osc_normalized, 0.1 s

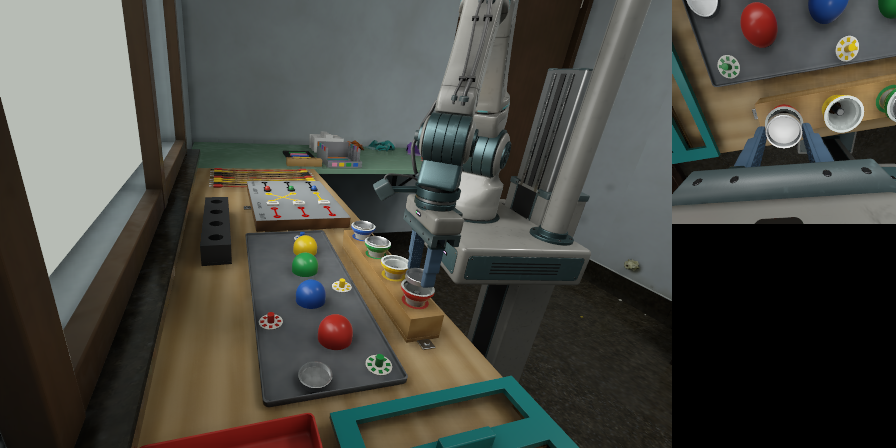R 296 322 113, 0 0 -100, 9 -100 0, 48. Camera 525 828 408, -13 -91 -39, -99 11 8

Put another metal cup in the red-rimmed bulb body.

[-0.002, -0.002, -0.033, 0.000, 0.000, 0.000, 0.22]
